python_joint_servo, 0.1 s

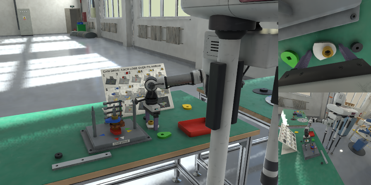R joints 60 84 -102 112 -100 81 -26, 685 -27 833, 0 0 -100, 98 -18 0, 90. Torso joints 683. Base. Camera -263 643 1383, 81 -51 -30, -54 -84 -2
arm.servo_j([1.051, 1.468, -1.784, 1.962, -1.746, 1.414, -0.453])
arm.gripper.move(0.090)
torso.move(0.683)
base.move(0.000, 0.000, 0.000)

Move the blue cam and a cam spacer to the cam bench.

arm.servo_j([1.056, 1.471, -1.754, 1.973, -1.732, 1.442, -0.452])
torso.move(0.684)
